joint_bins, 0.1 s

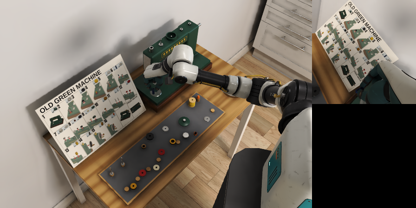R joints 6 42 107 35 -73 16, 472 -418 228, 0 0 -100, 100 -7 0, 0, tips 15 38 125, 16 57 126, 7 45 63, -10 43 56, -22 42 51. Torso joints 427. Base. Camera 261 391 1222, 15 -59 -80, -97 -24 0

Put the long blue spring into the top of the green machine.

129 142 126 138 131 135 1 128 128 128 128 128 128 128 128 128 128 128 128 128 128 128 128 128 128 128
